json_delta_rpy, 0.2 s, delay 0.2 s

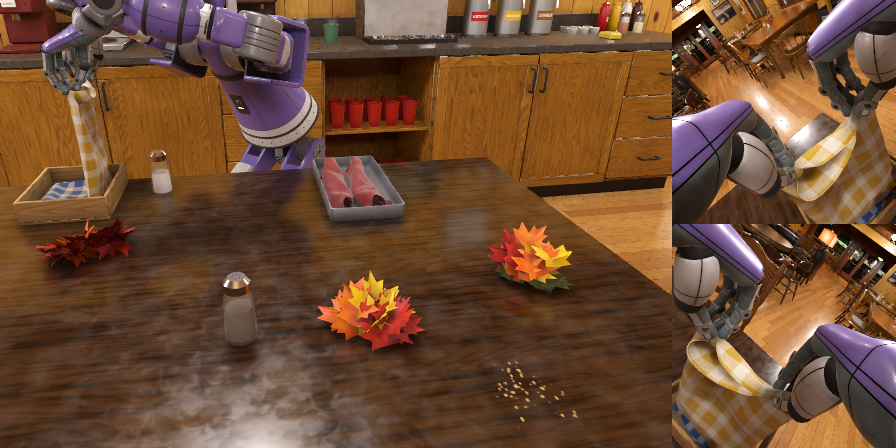R 507 -17 1035, 12 0 -99, 87 -48 10, 0, tips 15 42 123, 21 57 125, 4 58 124, -13 53 122. L 587 62 1034, 0 -12 -99, -51 85 -10, 0, tips 17 -43 123, 20 -58 125, 4 -57 125, -12 -52 121. Base. Camera 1197 1151 1258, -74 -51 -44, -56 83 0

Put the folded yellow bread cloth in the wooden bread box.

{"right": {"position": {"x": 8.4, "y": -8.4, "z": -10.4}}, "left": {"position": {"x": 8.0, "y": -9.0, "z": -10.2}}}
